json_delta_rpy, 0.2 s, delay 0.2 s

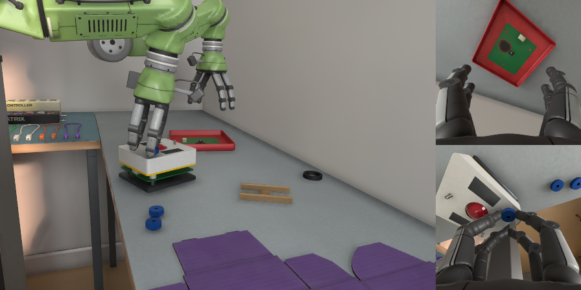R 345 44 91, -20 -5 -98, 25 -97 0, 19, tips 19 -17 146, 18 18 146, -18 4 146, -18 -7 146. L 367 453 127, 0 0 -100, -85 53 0, 126, tips 18 73 147, 18 -73 147, -18 -73 147, -18 73 147. Base. Camera 632 -545 270, -22 94 -26, 97 24 4

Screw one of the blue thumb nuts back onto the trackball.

{"right": {"position": {"x": 3.6, "y": 6.3, "z": -0.9}, "rotation": {"roll": -0.1, "pitch": -0.1, "yaw": -25.7}, "grip": 0.04}}
